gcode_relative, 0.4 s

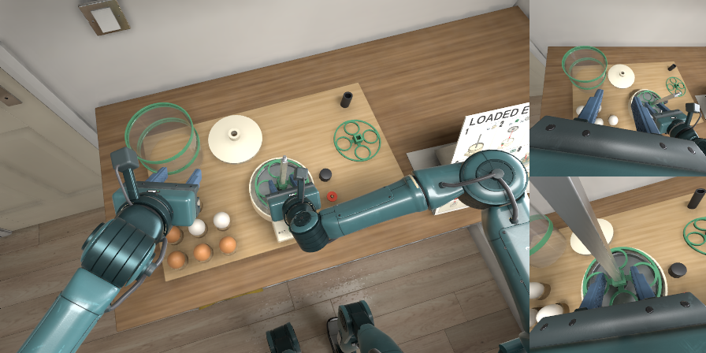R 533 33 969, 74 0 -67, 0 -100 0, 44. L 524 232 1186, 67 -26 -70, -35 -94 1, 50. Base. Camera 293 134 1682, 35 -8 -93, -28 -96 -2

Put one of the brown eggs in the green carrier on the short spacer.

T1 G91 G1 X-29.9 Y-4.8 Z34.9 A0.0 B0.0 C0.5 S44.3
T2 G91 G1 X-4.0 Y19.4 Z-43.3 A2.4 B5.5 C-5.8 S55.4
